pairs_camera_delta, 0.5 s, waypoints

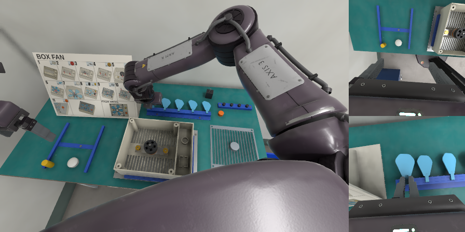R -106 -65 733, 4 14 99, 100 9 -5, 9. L -380 47 386, 0 53 85, 99 10 -6, 110. Base. Camera 651, 0 -53 -85

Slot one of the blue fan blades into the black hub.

R: position x=+5 y=-22 z=-49 rotation rx=-0.1 ry=+0.0 rz=+0.0 grip=-8 | L: position x=+0 y=-1 z=+1 rotation rx=+0.0 ry=-0.1 rz=+0.0 | base forward=+0 left=+0 turn_left=+0.0
